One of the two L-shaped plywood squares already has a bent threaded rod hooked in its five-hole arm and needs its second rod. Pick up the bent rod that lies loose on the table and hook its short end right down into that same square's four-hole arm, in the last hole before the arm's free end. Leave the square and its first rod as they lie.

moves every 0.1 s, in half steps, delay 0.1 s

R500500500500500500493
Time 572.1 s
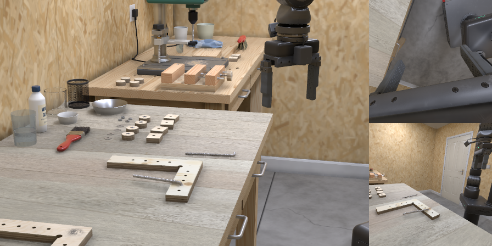C517 R557586559500600499585500552110e654512582

R496504518500496500500
R492508546500490500481
R486518578502482500500
R480526604502476500483
R476534620500476500500
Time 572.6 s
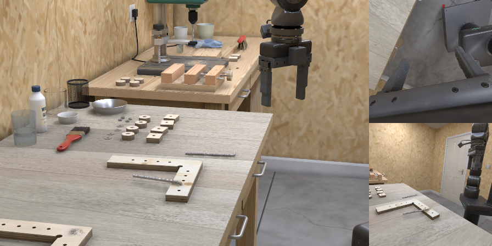C517 R555589571500600500580500560087e654512582

R478538624500476500488
R478544622500476500500
R478546622500476500488
R478550620500476500500
R478552618502476500488
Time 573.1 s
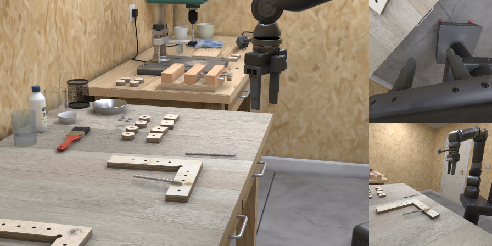C517 R549600603500600499565500576060e645513585

R478554616502476500500
R478558616502476500489
R480562614500478502500
R478566612500476502500
R478568610502474500500
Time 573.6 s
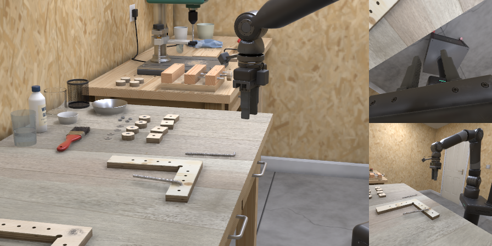C517 R543616633500600499547501588040e628516591

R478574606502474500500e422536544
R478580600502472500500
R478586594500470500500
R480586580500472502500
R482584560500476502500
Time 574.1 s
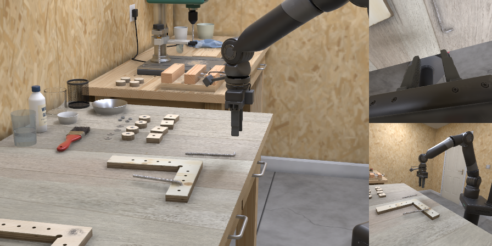C517 R538637660501600499524500597040e608526605

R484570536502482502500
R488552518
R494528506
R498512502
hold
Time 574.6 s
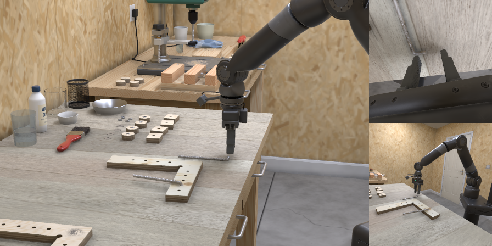C517 R535651667500600500514500599040e599535614

hold
R498498496
R488492482500506500500
R478486464500510500500
R468492450500514500500
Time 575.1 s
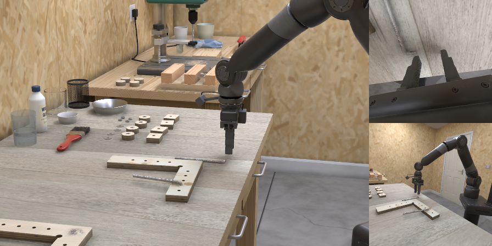C517 R533650665500600500516500599040e599534613

R466502444500514500500
R472510454500510500500
R482512470500506500500
hold
R498502496
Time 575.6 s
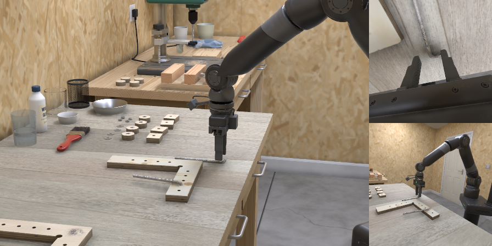C517 R527651654500600500525500597040e596535607

hold
hold
R498502500500502500482
R496506502
R494510502
R494510502
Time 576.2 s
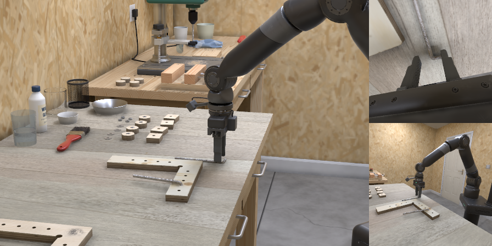C517 R526652654500600500526500597040e595535607

R494510502
R496508504
R496510504
R496510504
R494510502
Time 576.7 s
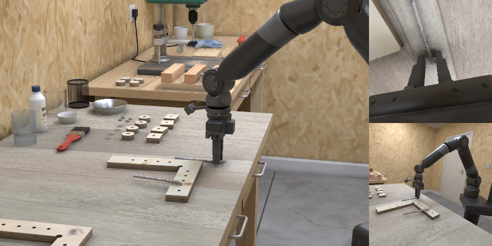C517 R525655655500600500526500597022e593537608

R496510502
R500500500
hold
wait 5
R500498500500500500478
hold
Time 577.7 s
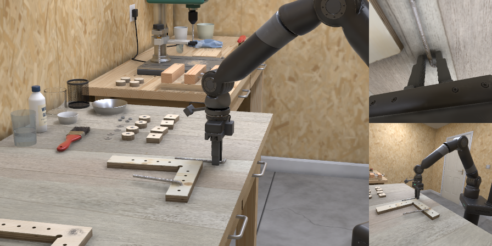C517 R525656655500600500526500597022e593538609

hold
hold
hold
hold
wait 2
R494476500
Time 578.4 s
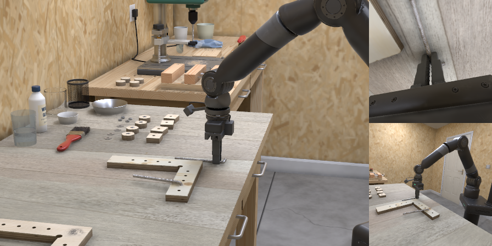C517 R524656655500600500526500597006e593538609

R486452502500498500500
R472446504500478500500
R458456506500454500500
R448468506500442500500
R442476506500438500500
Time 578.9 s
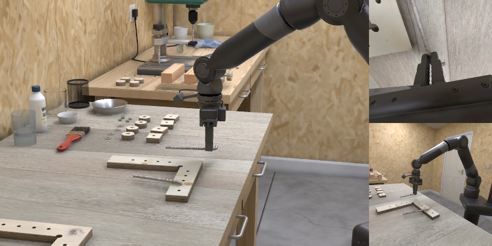C517 R518645656500600500505500600006e594537609

R436484508502436500500
R430488510504436500500
R426492508504436502500
R426496508504438504500
R426500508506438504500
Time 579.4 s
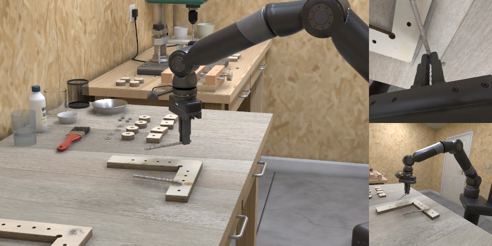C517 R500642658499600502449498586006e587546616

R426504508506436506500
R430506508504436506500
R436508510504438506500
R440512506504438506500
R446514506502438506500
